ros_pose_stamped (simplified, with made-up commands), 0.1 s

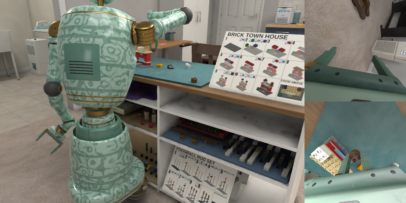R 552 -188 897, 0 -1 -100, 48 -88 1, 30. L 18 392 361, -43 63 -64, -4 70 72, 110. Base. Camera -1089 -561 1148, 91 21 -36, 22 -97 -1
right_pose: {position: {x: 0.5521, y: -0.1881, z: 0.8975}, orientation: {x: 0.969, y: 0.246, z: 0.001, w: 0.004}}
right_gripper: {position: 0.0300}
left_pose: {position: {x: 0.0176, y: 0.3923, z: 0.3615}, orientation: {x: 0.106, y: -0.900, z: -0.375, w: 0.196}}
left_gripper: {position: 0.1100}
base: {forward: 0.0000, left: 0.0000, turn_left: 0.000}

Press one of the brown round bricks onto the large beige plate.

right_pose: {position: {x: 0.5194, y: -0.1812, z: 0.9236}, orientation: {x: 0.969, y: 0.248, z: -0.004, w: 0.004}}
right_gripper: {position: 0.0000}
left_pose: {position: {x: 0.0177, y: 0.3923, z: 0.3615}, orientation: {x: 0.106, y: -0.900, z: -0.375, w: 0.196}}
